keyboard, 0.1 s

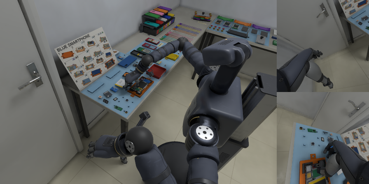R 3 765 813, 1 100 -2, -92 0 -39, 16, tips 17 25 107, 17 69 108, 6 44 74, -10 40 66, -21 39 59. L -64 581 274, 0 100 0, 93 0 -37, 96, tips 15 12 123, 21 -106 124, 4 -106 125, -13 -107 122, -28 -104 102. Base. Camera 800, 5 69 72, 100 -7 0

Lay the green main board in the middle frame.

R> a14 s26 q8
